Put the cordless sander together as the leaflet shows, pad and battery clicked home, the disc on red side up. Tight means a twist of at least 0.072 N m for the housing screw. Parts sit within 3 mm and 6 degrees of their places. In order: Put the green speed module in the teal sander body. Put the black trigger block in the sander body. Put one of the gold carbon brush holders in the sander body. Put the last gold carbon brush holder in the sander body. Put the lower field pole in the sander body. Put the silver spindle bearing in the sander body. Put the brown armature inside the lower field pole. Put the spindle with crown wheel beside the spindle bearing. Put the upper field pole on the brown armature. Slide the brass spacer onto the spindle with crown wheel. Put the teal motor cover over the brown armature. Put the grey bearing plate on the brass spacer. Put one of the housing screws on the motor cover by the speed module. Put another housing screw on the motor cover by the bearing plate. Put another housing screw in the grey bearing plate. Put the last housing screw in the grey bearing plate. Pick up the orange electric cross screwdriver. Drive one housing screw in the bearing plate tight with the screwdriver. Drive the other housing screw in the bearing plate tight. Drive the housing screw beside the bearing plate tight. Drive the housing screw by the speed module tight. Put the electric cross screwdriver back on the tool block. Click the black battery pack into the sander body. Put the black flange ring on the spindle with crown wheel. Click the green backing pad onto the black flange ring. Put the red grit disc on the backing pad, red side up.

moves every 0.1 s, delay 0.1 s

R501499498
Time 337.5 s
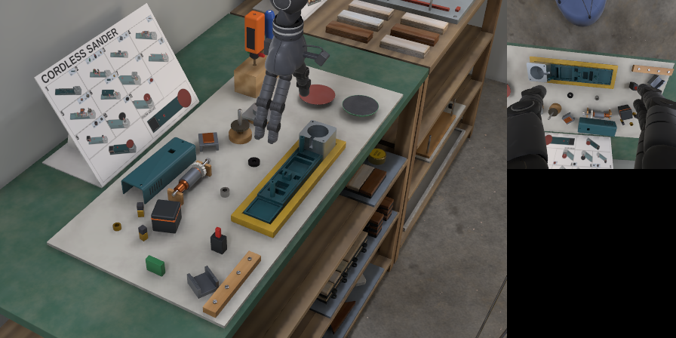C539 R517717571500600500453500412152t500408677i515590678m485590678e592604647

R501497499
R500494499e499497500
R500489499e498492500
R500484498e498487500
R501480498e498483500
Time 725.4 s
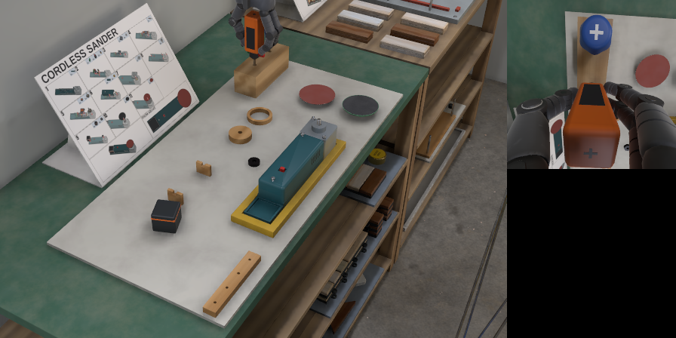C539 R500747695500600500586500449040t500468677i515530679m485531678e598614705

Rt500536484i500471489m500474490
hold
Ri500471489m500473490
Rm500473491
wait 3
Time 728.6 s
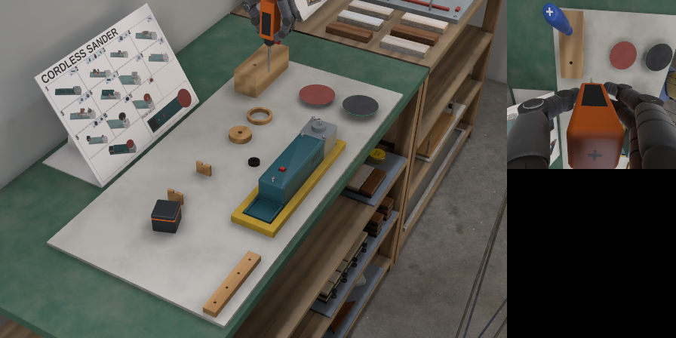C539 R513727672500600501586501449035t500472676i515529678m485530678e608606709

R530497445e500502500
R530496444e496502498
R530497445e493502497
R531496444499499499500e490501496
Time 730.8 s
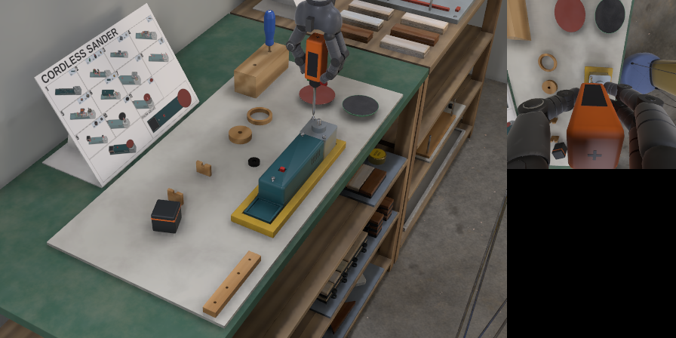C539 R536728629501600500586499450035t500472676i515529678m485530678e601607706

R501500499
R501500498
R501500498
hold
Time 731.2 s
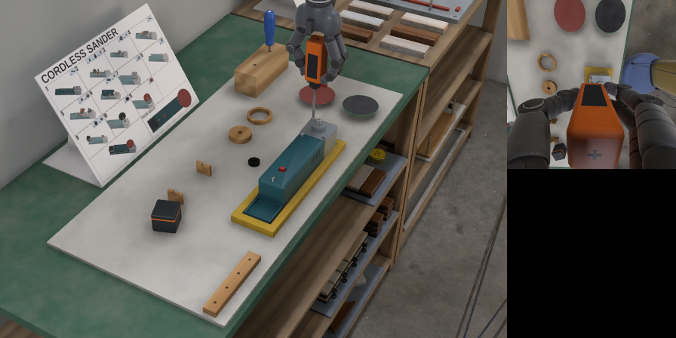C539 R536729629501600500586499450035t500472676i515529678m485530678e601607706

R501499499
hold
hold
R501500499
R501502499
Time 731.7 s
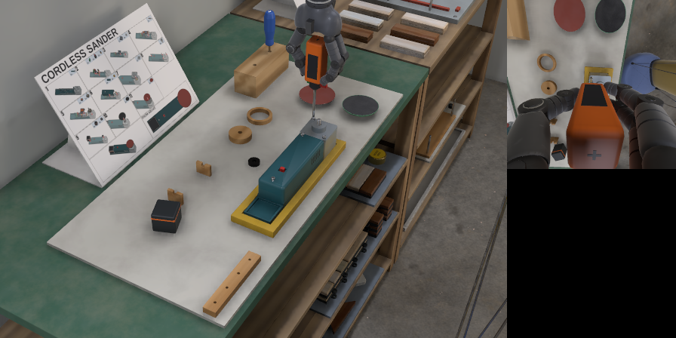C539 R536729629501600500586499450035t500472676i515529678m485530678e601608706

R501504499
R501505499
hold
R501506499
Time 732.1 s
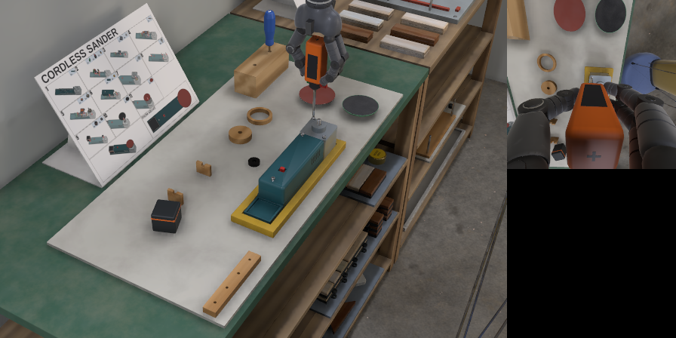C539 R536729629501600500586499450035t500472676i515529678m485530677e601608706

hold
Rt500534485m500474491
hold
hold
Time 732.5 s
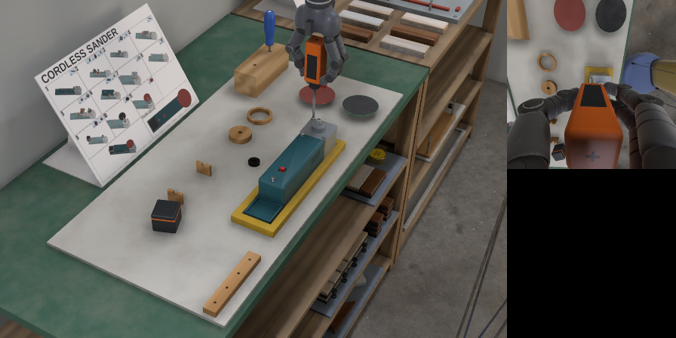C539 R536729629501600500587499450035t500472676i515529678m485530677e601608706

hold
hold
hold
R502505499
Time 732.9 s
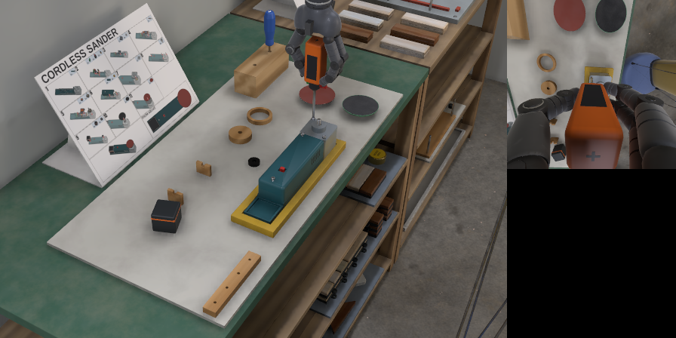C539 R536730629501600500587499450035t500472676i515529678m485530677e601608706

hold
hold
R502505499
hold
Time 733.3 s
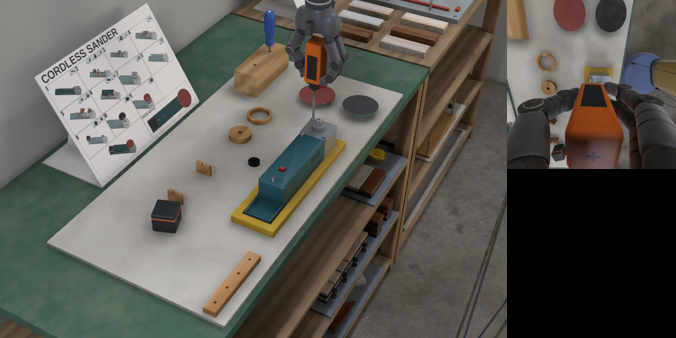C539 R536730629501600500587499450035t500472676i515529678m485530677e601608706

R502506499
hold
R502505499
hold
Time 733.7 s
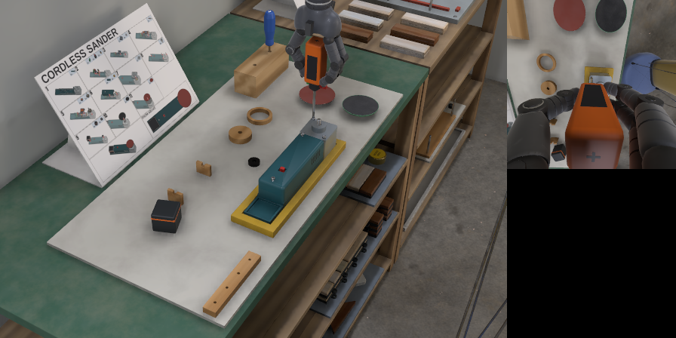C539 R536730629501600500587499450035t500472676i515529678m485530677e601608706

R502505499
hold
R502505499
hold
